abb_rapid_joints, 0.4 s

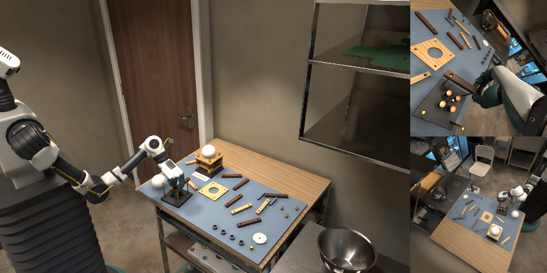R joints 24 1 91 -35 -102 60, 481 -336 119, -5 0 -100, 29 -96 -2, 12, tips 15 34 124, 24 61 125, 6 61 125, -10 43 56, -22 42 50. Torso joints 443. Base. Camera -74 -1300 983, 53 70 -48, 78 -62 -5
MoveAbsJ [24.1,1.1,90.6,-35.1,-102.3,60.4], vmax, fine, tool0;
g_MoveTo 11.9;
Set_thumb [15.0,33.7,124.4];
Set_index [24.0,60.6,125.1];
Set_middle [5.9,60.5,125.2];
Set_ring [-9.8,43.2,55.9];
Set_little [-21.9,41.8,50.5];
Set_torso [442.6];
Set_base [0.0,0.0,0.0];

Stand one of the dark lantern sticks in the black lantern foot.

MoveAbsJ [23.3,1.0,89.5,-34.9,-100.8,61.5], vmax, fine, tool0;
g_MoveTo 0.0;
Set_thumb [15.3,42.9,122.0];
Set_index [23.4,56.5,123.9];
Set_middle [6.3,55.7,123.4];
Set_ring [-10.1,42.7,55.8];
Set_little [-21.1,41.0,50.9];
